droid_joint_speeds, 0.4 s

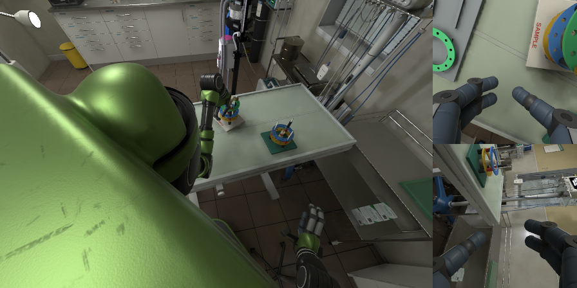R joints -25 -35 144 0 -68 0, 408 -72 198, 90 40 -17, 16 7 99, 49, tips 0 -34 145, 12 33 146, -12 33 146. L joints 42 18 114 24 -103 149, 460 510 190, -7 0 -100, 100 -2 -7, 18, tips 0 18 145, 12 -17 147, -12 -17 146. Torso joints 655. Base. Head 52 57. Camera 75 57 812, 34 43 -84, 79 -62 0

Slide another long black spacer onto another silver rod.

[0.00, 0.00, 0.00, 0.00, 0.00, 0.00, 0.61, 0.000, 0.000, 0.000, 0.000, 0.000, 0.000, 0.000, 0.000, 0.000, 0.53, -0.12, 0.02, 0.07, 0.05, -0.13, 0.86, 0.000, 0.000, 0.000, 0.000, 0.000, 0.000, 0.000, 0.000, 0.000, 0.000, 0.000, 0.000, 0.000, 0.00, 0.00]
